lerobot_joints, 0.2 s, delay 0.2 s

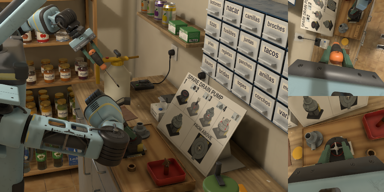R joints 79 15 -88 105 -148 91 88, 482 -1 120, 64 1 -77, 1 -100 0, 37. L joints 134 76 -105 128 -85 65 141, 411 280 346, 54 -33 -77, -83 -5 -56, 32. Torso joints 518. Base. Camera 79 -1225 877, 32 85 -42, 94 -33 3
{"right_j1.pos": 78.9, "right_j2.pos": 15.1, "right_j3.pos": -87.7, "right_j4.pos": 105.2, "right_j5.pos": -147.8, "right_j6.pos": 90.9, "right_j7.pos": 87.7, "right_grip.pos": 34, "left_j1.pos": 134.0, "left_j2.pos": 76.3, "left_j3.pos": -104.6, "left_j4.pos": 128.0, "left_j5.pos": -85.0, "left_j6.pos": 64.9, "left_j7.pos": 141.3, "left_grip.pos": 29, "t1.pos": 517.9, "forward.pos": 0.0, "left.pos": 0.0, "turn_left.pos": 0.0}

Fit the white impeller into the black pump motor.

{"right_j1.pos": 78.5, "right_j2.pos": 15.1, "right_j3.pos": -88.0, "right_j4.pos": 104.8, "right_j5.pos": -148.3, "right_j6.pos": 90.3, "right_j7.pos": 87.8, "right_grip.pos": 0, "left_j1.pos": 134.0, "left_j2.pos": 76.3, "left_j3.pos": -104.6, "left_j4.pos": 128.0, "left_j5.pos": -85.0, "left_j6.pos": 64.9, "left_j7.pos": 141.3, "left_grip.pos": 0, "t1.pos": 518.0, "forward.pos": 0.0, "left.pos": 0.1, "turn_left.pos": 0.0}
